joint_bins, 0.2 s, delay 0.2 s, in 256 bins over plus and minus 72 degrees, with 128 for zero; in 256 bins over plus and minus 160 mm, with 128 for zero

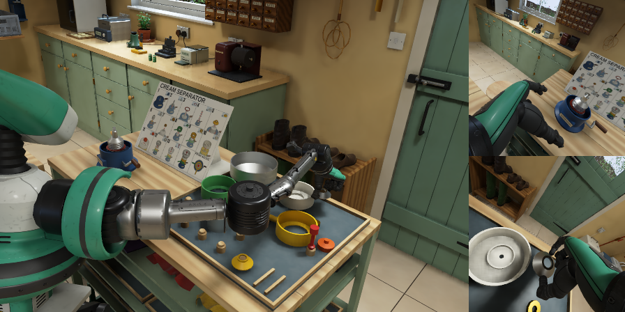R joints 108 80 -94 58 79 -57 19, 532 -703 73, 0 0 -100, 80 -61 0, 31, tips 16 16 109, 15 80 109, 6 44 63, -10 42 56, -22 42 51. L joints 47 76 -26 113 84 -42 67, 577 242 171, 25 -78 -57, -95 -31 1, 96, tips 15 12 123, 23 -106 124, 6 -106 125, -10 -40 66, -21 -39 60. Torso joints 193. Base. Camera -562 -569 738, 88 13 -45, 17 -98 5

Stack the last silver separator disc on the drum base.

131 128 131 139 124 120 133 42 128 128 128 128 128 128 128 128 128 128 128 128 128 128 128 128 128 128 128 128 128 128 255 128 128 128 128 128 128 128 128 128 128 128 128 128 128 128 128 128 128 128
